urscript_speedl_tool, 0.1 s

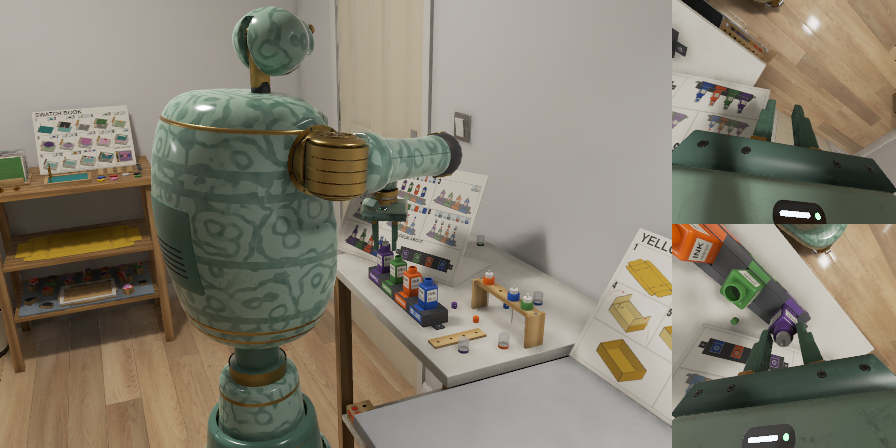R 112 589 1501, 1 100 -2, -98 1 20, 35. L -75 514 1732, 1 100 -1, -70 1 72, 24. Base. Camera 691, -1 33 94, 100 3 0

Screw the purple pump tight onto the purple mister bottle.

speedl(in_tool([0.000, 0.000, 0.000, 0.00, 0.00, 0.00]), a=5) # right
rq_move(175) # right
speedl(in_tool([0.000, 0.000, 0.000, 0.00, 0.00, 0.00]), a=5) # left
rq_move(200) # left
set_base([0.000, 0.000, 0.00])
